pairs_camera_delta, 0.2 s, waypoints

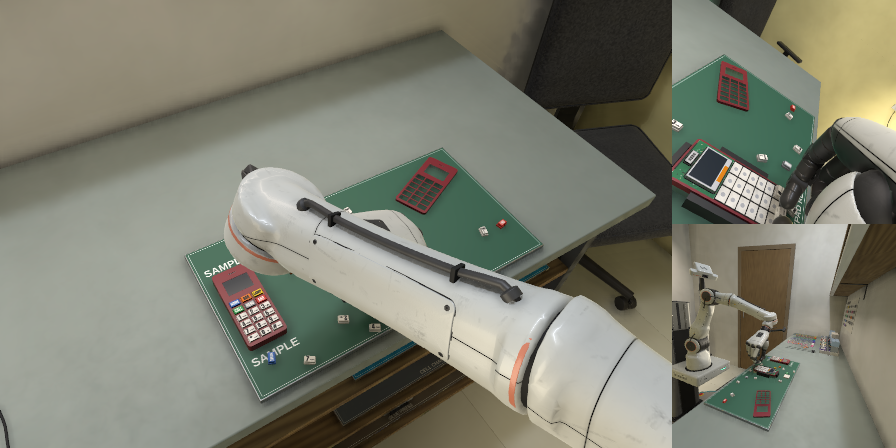R 53 88 756, 1 60 80, 89 -37 27, 0, tips 24 51 154, 26 82 157, 9 63 96, -14 58 85, -31 58 77. Base. Camera 688, 5 -63 -77

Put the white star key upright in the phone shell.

position x=+2 y=+5 z=+8 rotation rx=-0.4 ry=+1.7 rz=+1.3 grip=-1 thumb thumb_x=+0 thumb_y=+3 thumb_z=-1 index index_x=+0 index_y=-3 index_z=-1 middle middle_x=+0 middle_y=+0 middle_z=+0 ring ring_x=+0 ring_y=+0 ring_z=+0 little little_x=+1 little_y=+0 little_z=+0 | base forward=+0 left=+0 turn_left=+0.0
